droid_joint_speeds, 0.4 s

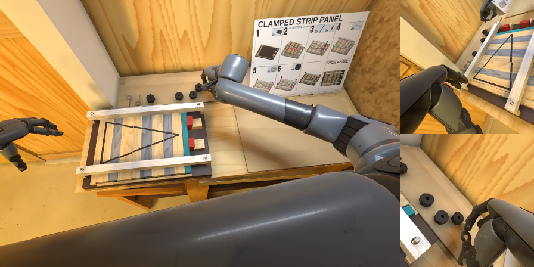R joints 26 45 -50 101 22 -56 49, 594 -156 78, 0 1 -100, 98 18 0, 8, tips 17 28 108, 25 62 109, 6 45 65, -13 42 59. L joints -25 48 22 131 73 -74 -27, 400 378 191, 1 0 -100, -78 62 -1, 96, tips 17 13 122, 29 -106 123, 6 -107 125, -18 -107 121. Torso joints 834. Base. Head -12 63. Camera 111 -13 679, 44 -9 -89, -21 -98 0

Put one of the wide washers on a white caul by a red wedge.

[-0.09, -0.03, -0.12, 0.47, -0.25, -0.36, 0.25, 1.00, 0.000, 0.000, 0.000, 0.000, 0.000, 0.000, 0.000, 0.000, 0.000, 0.000, 0.000, 0.000, 0.00, 0.00, 0.00, 0.00, 0.00, 0.00, 0.00, 0.00, 0.000, 0.000, 0.000, 0.000, 0.000, 0.000, 0.000, 0.000, 0.000, 0.000, 0.000, 0.000, 0.000, 0.000, 0.000, 0.000, 0.00, 0.00]
